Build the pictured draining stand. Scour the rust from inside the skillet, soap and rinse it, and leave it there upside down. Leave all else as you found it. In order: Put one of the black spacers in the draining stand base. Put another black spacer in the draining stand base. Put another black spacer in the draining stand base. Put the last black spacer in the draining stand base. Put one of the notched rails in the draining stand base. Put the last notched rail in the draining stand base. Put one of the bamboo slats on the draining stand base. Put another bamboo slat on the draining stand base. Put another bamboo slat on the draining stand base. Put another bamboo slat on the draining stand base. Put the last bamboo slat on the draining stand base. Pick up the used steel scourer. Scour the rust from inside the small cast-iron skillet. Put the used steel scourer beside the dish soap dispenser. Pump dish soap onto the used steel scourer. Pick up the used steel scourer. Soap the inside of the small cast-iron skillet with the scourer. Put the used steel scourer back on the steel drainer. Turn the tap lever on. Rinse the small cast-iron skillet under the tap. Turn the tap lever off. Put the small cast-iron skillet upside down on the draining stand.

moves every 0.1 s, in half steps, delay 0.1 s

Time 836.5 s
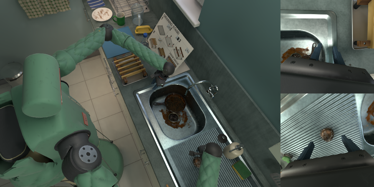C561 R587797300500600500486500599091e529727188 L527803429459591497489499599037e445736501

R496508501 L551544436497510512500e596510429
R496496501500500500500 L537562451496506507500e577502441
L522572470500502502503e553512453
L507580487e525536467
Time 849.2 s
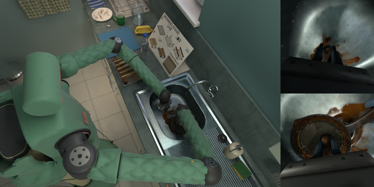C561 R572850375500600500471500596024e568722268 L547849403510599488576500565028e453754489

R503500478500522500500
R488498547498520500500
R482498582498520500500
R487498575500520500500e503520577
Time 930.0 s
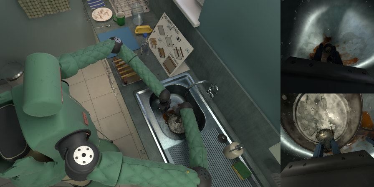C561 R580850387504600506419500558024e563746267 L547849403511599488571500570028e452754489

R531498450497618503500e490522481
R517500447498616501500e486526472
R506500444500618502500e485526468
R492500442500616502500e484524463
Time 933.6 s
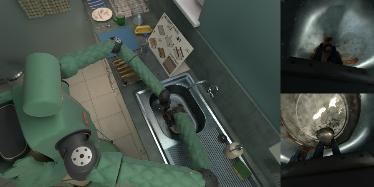C561 R556848372489599499519501402024e566730261 L547849402511599488572500569027e452754489

R533500442499390498500e502478490
R547498450500392498500e503478497
R556498465500394498500e504480507
R557500477499404498500e505484514
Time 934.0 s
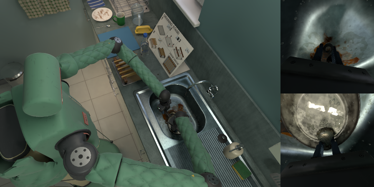C561 R564848361494600493584501446024e567724258 L547849402511599488572501569028e452754489

R538500489499438498500
R514500495498478500500
R503500497498496500500
hold
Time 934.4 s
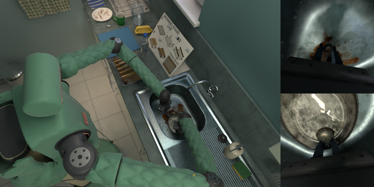C561 R570848360498600492598501481024e567722259 L548849402511599488571501570028e452754489

R501498496
hold
hold
hold
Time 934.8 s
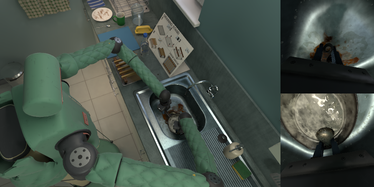C561 R571848359498600492598501481024e567722259 L548849402511599488571501570028e452754489

R512498501
R517498504498508500500
R482500506498542500500
R439500505498578500500e497526503
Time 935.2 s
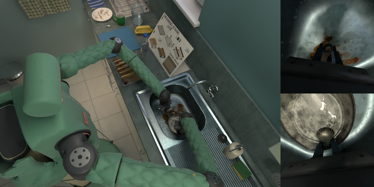C561 R572848360497600492597501476024e567723259 L548849402511599488571500570028e452754489

R421500518498600500500e498530510
R434496535498608500500e499534522
R449498549497610503500e499540531
R465498557497610503500e498540533
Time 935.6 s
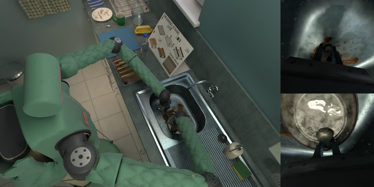C561 R559848365492600495557500418024e566728261 L547849402511599488572500569028e452754490

R482498564499614504500e498540534
R501498564501616504500e496538532
R512498561501614504500e496536526
R516496560501610502500e496534526
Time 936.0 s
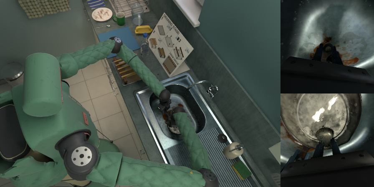C561 R557848378487599503477500403024e566734265 L547849403511599488572500569028e452754489

R526498554501610502500e496532526
R540496545502612500500e496528524
R551498535500614500500e495528519
R555498526498614500500e495528521
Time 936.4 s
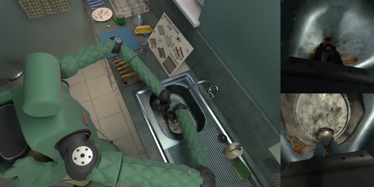C561 R564848389493599512413500450024e565739268 L547849403511599488572500570028e452754490

R560498515496614499500e495524519
R565498504496616499500e496524517
R563498489498614500500e494524507
R560496474498614500500e494522500
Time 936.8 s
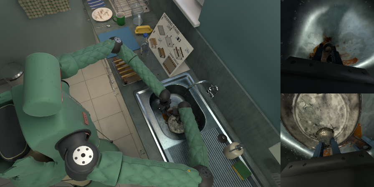C561 R577848391503599511405499531024e564743268 L547849403511599488571500571028e452754490

R551496461498612500500e492520490
R542498449498616500500e492520484
R527498441498614501500e489522477
R514498435500616502500e487524470
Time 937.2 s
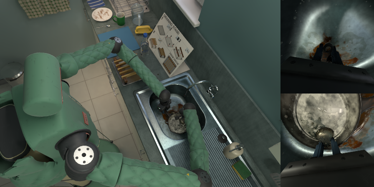C561 R587848382508600504459500591024e562745262 L548849403511599488571500570028e452754489

R500498432500616500500e486524466
R487498437498614500500e484524465
R471498441498612500500e483526467
R460500447498610500500e483528469
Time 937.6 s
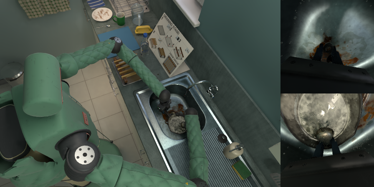C561 R586848369508600497541500591024e559749252 L548849402511599488571500570027e452754489

R450498454498608500500e482530473
R439498464498610500500e481532479
R440498477500592500500e483530487
R449500491500554500500
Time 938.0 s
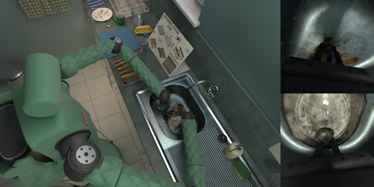C561 R576848360503600492594500535024e555754245 L547849402511599488572500569028e452754489

R469498509502512500500
R502490532511482505500
R519470548515468506500
R513438547511462505500
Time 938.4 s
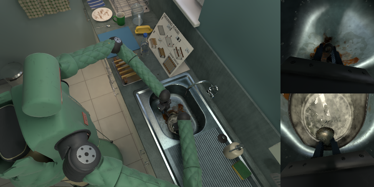C561 R573847363501600497595500530024e555755246 L547849403511599488572500570028e452754490

R494414540504460501500e523466531
R489396536500458498500e526456529
R490396533500458500500e523458531
R491406527500464500500
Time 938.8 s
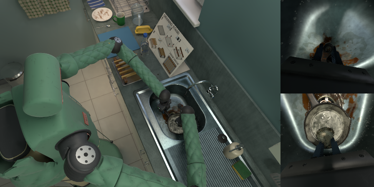C561 R573829372501600500583499556024e559746249 L547849403511599488572500570028e452754490

R493416521500468500500
R495442511500476500500
R497464503500484500500
R498484501500492500500
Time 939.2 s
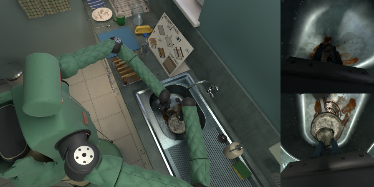C561 R572815375500600500569499572024e561741250 L547849403511599488572500570028e452754489

hold
hold
hold
hold
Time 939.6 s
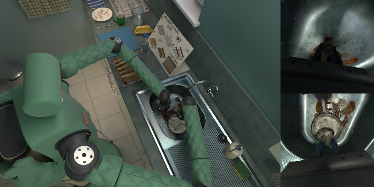C561 R572813375500600500567499574024e561741250 L547849403511599488572500570028e452754490

hold
hold
hold
hold
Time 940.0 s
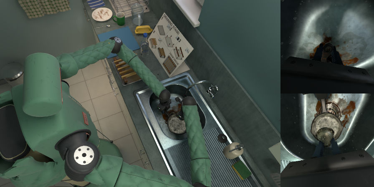C561 R572814375500600500567500574024e561741250 L547849403511599488572500570028e452754490

hold
hold
hold
hold
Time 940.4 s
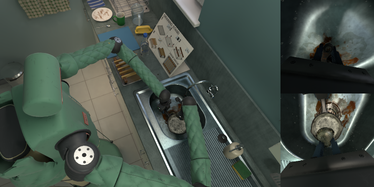C561 R572814375500600500567500574024e561741250 L547849403511599488572500570028e452754490

hold
hold
hold
R499472496498496500500 L491494510507490506500
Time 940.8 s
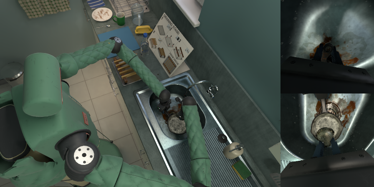C561 R572814375500600500567500574024e561741250 L547849403511599488572500570028e452754490

R502448484498492500500 L487492519513482514500
R509444457500484500500e499468469 L483490527516478518500
R515460430500478500500e491468444 L481490526517478521500
R521476406500478500500e481474425 L479492526519478523500
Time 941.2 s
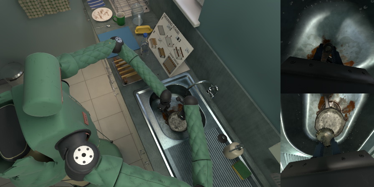C561 R574805369500600500561500579024e560734242 L545848407502600497563501578028e456751488

R525490401500478500500e476480424 L480494524518478525500
R525496399500478500500 L480498524517478525500
R524496403500478500500 L480500522515478524500
R522496404500478502500 L481504518513480524500
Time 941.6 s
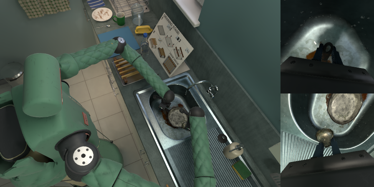C561 R579804348500600500547499588024e554729223 L541848411485598508550500587028e460750485

R525496399498478501500 L483504512511484521500
R526498397498478500500 L486502507507490514500
R523498401500478500500e464476437
R523496401500478500500
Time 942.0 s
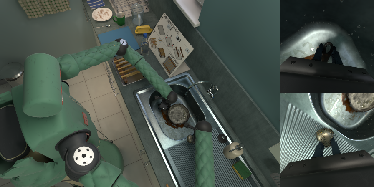C561 R585804327500600500532500595024e544725207 L539850414472595512541500591028e463751482

R524496403498480500500 L498496501
R524500405498478500500
R521508417500480500500
R515522440500486500500
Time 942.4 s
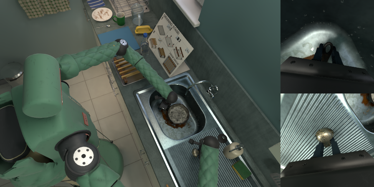C561 R590804307500600500516500599024e535720194 L539850414472595512541500591028e463751482

R506532467
R501538486
R499536496500500498536
R498520501
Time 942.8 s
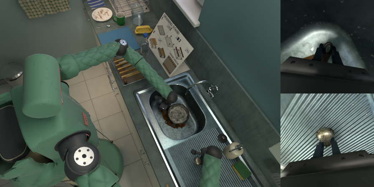C561 R592812300500600500512500599024e534722193 L539850414472595512541500591028e462751482

hold
hold
R496496499500500500524
hold
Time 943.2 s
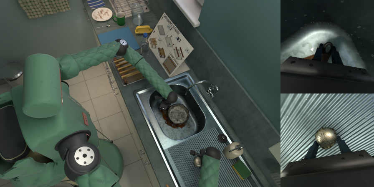C561 R592814300500600500512500599070e534722193 L539850414472595512541500591028e463751482

hold
hold
R498496501
hold
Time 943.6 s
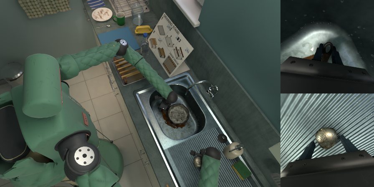C561 R592814300500600500512500599084e534722193 L539850414472595512541500591028e463751482

hold
hold
hold
hold
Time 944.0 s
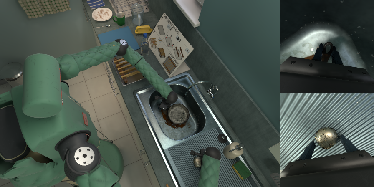C561 R592814300500600500512500599084e534722193 L539850414472595512541500591028e463751482

hold
hold
hold
R498492501
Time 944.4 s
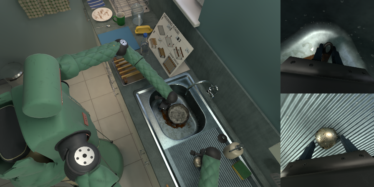C561 R592814300500600500512500599084e534722193 L539850414472595512541500591028e463751482

R498468501
R498442501e505486503
R500424510500496498500e509482506
R502420523501490494493
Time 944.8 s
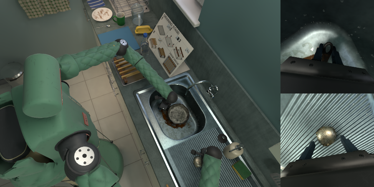C561 R592806300500600500512500599084e533719192 L539850414472595512541500591028e463751482

R506430543504474484500
R512440561508456475485
R512450575512446470500
R514452584512442468493
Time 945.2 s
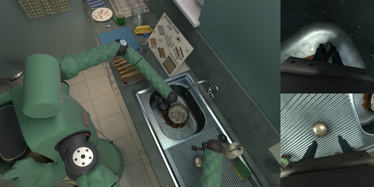C561 R594793310513599506488495599069e535718193 L539850414472595512541500591028e463751482

R515452588513442466500
R515454588513442466493e524502529
R517456591513440466500
R519456589514442468494
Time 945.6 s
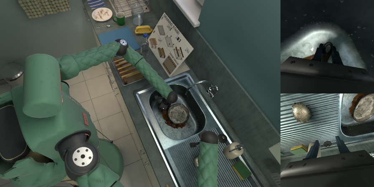C561 R598783329529592524446495584055e539717198 L539850414472595513541500591028e463751482

R520462592514446470500
R524464595512448470500
R528466602511452472500
R534468605511456474496e545512567
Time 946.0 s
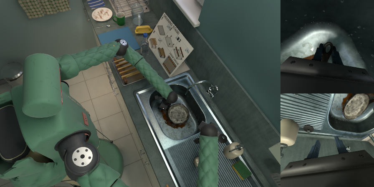C561 R604776348535582545417504556049e545720206 L539850414472595512541500591028e463751482

R537472608510458476500e548508574
R539474609510458476500
R539476607510460476500
R540478605510460476495
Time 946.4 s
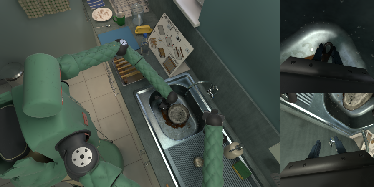C561 R612771371532573561406517529045e553721220 L539850414472595512541500591028e463751482

R540482603510460478500
R537488598509464480500
R528502577505476487500
R518518560504490493500e523520572
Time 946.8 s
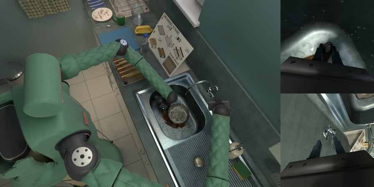C561 R621769392524565573405530504040e560725236 L539850414472595512541500591028e463751482

R511528546
R508530541500500500488
R506526532
R504518526
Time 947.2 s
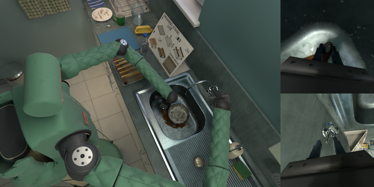C561 R624775402522564574405531502040e563728245 L539850414472595512541500591028e463751482

R503508513500502498500
R497500505
R496496501
hold
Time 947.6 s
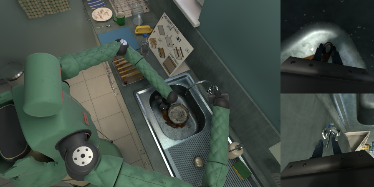C561 R625777404523563574405532502028e563729247 L539850414472595512541500591028e463751482

hold
hold
hold
R486496497504500491500
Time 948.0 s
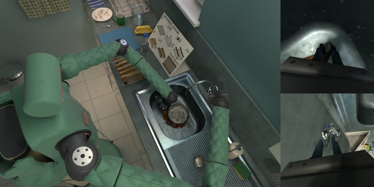C561 R625777404523563574405532503028e563729247 L539850414472595512541500591028e463751482

R477498492507500481500
R472502489508500475500
R471506491511500474500
R471510493511500474500
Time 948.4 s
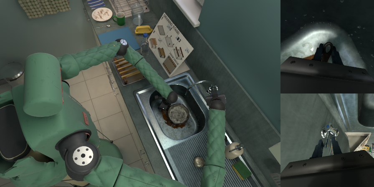C561 R621777402532556577410544505028e560733241 L539850414471595513541500591028e463751482

R473514493511500474500
R475516494511500474500
R477520494511500474500
R481520495511500474500
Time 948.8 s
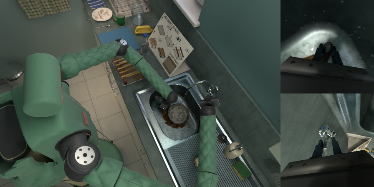C561 R617781401541543581420560509028e555746236 L539850414472595512541500591028e463751482

R484522496510500476500
R486526499506500483500
R488526499
R492518500500500498500
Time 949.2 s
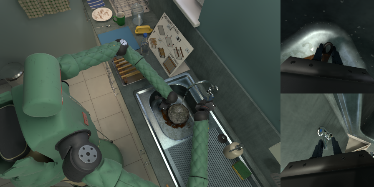C561 R614785400546532583430570512028e549758234 L539850414472595512541500591028e463751482

hold
hold
R499498504500500500500
hold
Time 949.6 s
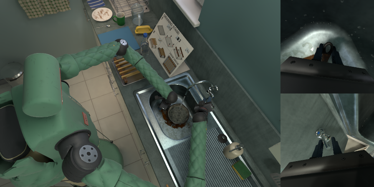C561 R614787399546532583430570512028e548759234 L539850414472595512541500591028e463751482

R498496501
hold
hold
hold
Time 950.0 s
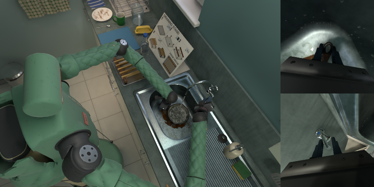C561 R614787400546532583430570512028e549759234 L539850414472595512541500591028e463751482

hold
hold
hold
hold
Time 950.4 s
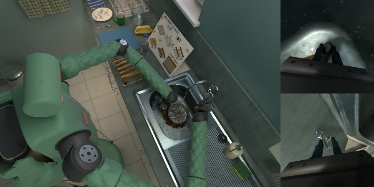C561 R614787400546532583430570512028e549759234 L539850414472595512541500591028e463751482

hold
hold
hold
hold
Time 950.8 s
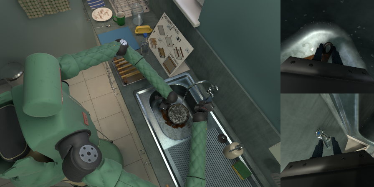C561 R614787400546532583430570512028e549759234 L539850414472595512541500591028e463751482

hold
hold
hold
hold
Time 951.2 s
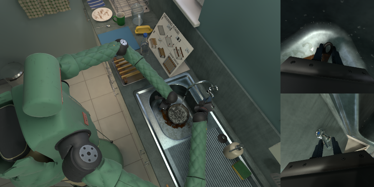C561 R614787400546532583430570512028e549759234 L539850414472595512541500591028e463751482

hold
hold
hold
hold
